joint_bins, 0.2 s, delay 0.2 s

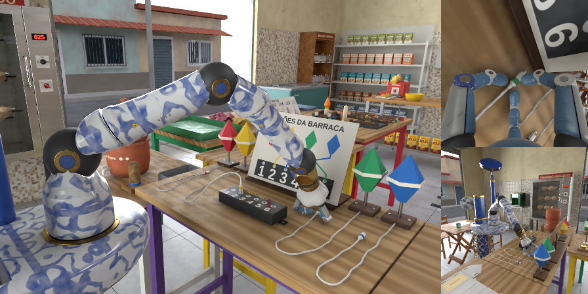R joints 34 59 8 78 42 18 -12, 690 -259 808, 57 3 -82, 45 -85 29, 26, tips 0 -21 132, 19 11 133, -18 11 132. Torso joints 522. Base. Camera -177 -659 1278, 69 67 -27, 70 -72 1

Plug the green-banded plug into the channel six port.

128 128 128 128 128 128 128 25 128 128 128 128 128 129 129 127 128 128 128 128 128
